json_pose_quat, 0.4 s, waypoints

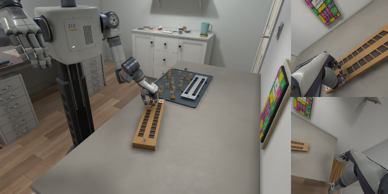R 469 -328 1261, 0 0 -100, 100 0 0, 96, tips 15 -12 123, 21 106 124, 4 106 125, -13 107 122, -28 104 102. L 506 126 919, 0 0 -100, -86 -52 0, 16, tips 15 -25 124, 15 -68 125, 6 -44 73, -10 -40 64, -22 -40 57. Base. Camera 1046 -487 1434, -59 63 -50, 73 69 1
{"right": {"position": [0.469, -0.328, 1.261], "rotation": [0.000, -0.707, -0.707, 0.000], "gripper": 0.096, "thumb": [0.015, -0.012, 0.123], "index": [0.021, 0.106, 0.124], "middle": [0.004, 0.106, 0.125], "ring": [-0.013, 0.107, 0.122], "little": [-0.028, 0.104, 0.102]}, "left": {"position": [0.506, 0.126, 0.919], "rotation": [0.001, -0.871, 0.491, -0.001], "gripper": 0.016, "thumb": [0.015, -0.025, 0.124], "index": [0.015, -0.068, 0.125], "middle": [0.006, -0.044, 0.073], "ring": [-0.010, -0.040, 0.064], "little": [-0.022, -0.040, 0.057]}, "base": [0.000, 0.000, 0.000]}

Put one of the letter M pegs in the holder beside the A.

{"left": {"position": [0.501, 0.179, 0.960], "rotation": [0.001, -0.900, 0.436, -0.001], "thumb": [0.015, -0.026, 0.124], "middle": [0.007, -0.044, 0.074], "ring": [-0.010, -0.040, 0.066], "little": [-0.021, -0.040, 0.059]}, "base": [0.000, -0.001, 0.000]}
